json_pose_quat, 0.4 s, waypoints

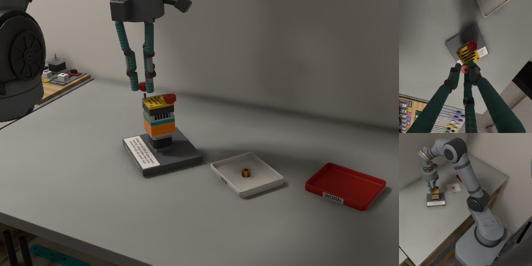R 579 -33 160, 0 -1 -100, -43 -90 1, 23. Base. Camera -217 -584 535, 78 42 -46, 46 -89 -3
{"arm": {"position": [0.579, -0.033, 0.160], "rotation": [0.003, 0.975, -0.220, 0.000], "gripper": 0.023}, "base": [0.000, 0.000, 0.000]}

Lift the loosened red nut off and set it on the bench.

{"arm": {"position": [0.551, -0.011, 0.178], "rotation": [0.003, 0.859, -0.512, 0.000], "gripper": 0.015}}
